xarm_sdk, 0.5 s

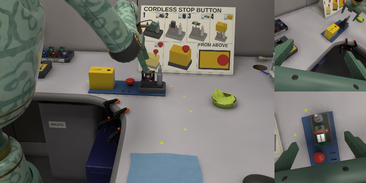R 458 -429 124, 1 -35 -94, -100 1 -1, 99. L 393 88 285, 44 -75 -49, -85 -52 4, 110. Base. Camera -666 -450 625, 87 4 -49, 5 -100 0
right.set_servo_cartesian([458.3, -429.4, 124.4, -179.4, -20.4, -90.6])
right.set_gripper_position(765)
left.set_servo_cartesian([393.1, 87.8, 284.7, 175.5, -60.6, -54.6])
left.set_gripper_position(850)
base.move(0.0, 0.0, 0.0)

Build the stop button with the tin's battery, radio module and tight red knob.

right.set_servo_cartesian([461.0, -390.6, 145.6, -176.2, -25.4, -72.8])
right.set_gripper_position(848)
left.set_servo_cartesian([392.9, 87.7, 284.7, 175.6, -60.7, -54.6])
base.move(0.1, -0.2, 0.0)
